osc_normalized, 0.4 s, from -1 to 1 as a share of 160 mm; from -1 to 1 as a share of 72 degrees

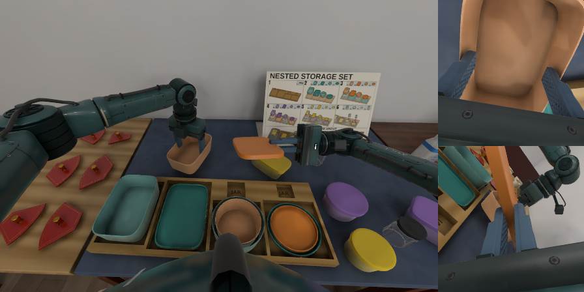R 486 -134 175, -9 100 0, 44 5 89, 10. L 562 124 85, 1 -1 -100, -37 -93 0, 81. Base. Head 3 43. Camera 112 4 516, 73 3 -68, 4 -100 0

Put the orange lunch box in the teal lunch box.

[0.000, -0.001, -0.003, -0.052, 0.600, -0.003, 1.00, -0.440, 0.312, 0.258, 0.001, -0.001, 0.102, -0.65, 0.000, 0.000, 0.000, 0.000, 0.000]
